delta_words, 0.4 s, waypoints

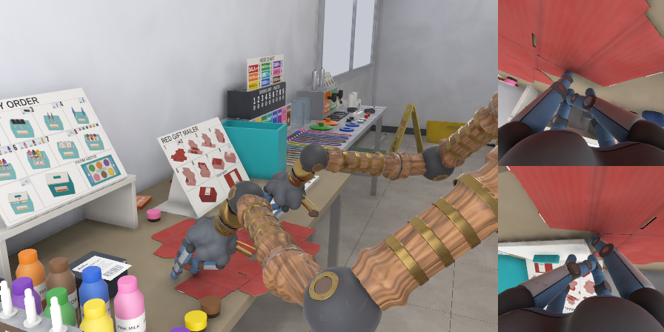R 58 577 1388, -45 79 42, -89 -38 -25, 0, tips 0 27 161, 32 5 190, -1 36 190, -32 4 190. L -152 588 1048, -52 80 30, 50 58 -64, 0, tips 0 -27 160, 30 -5 190, -1 -36 190, -32 -4 190. Base. Camera 1377, 0 29 96, 100 0 0

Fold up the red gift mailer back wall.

R right 9 near 3 ccw 3t500501499i503498501m500498499r500500500 L right 27 near 14 ccw 3t500499499i506501501m500503500r500500500 B500500500
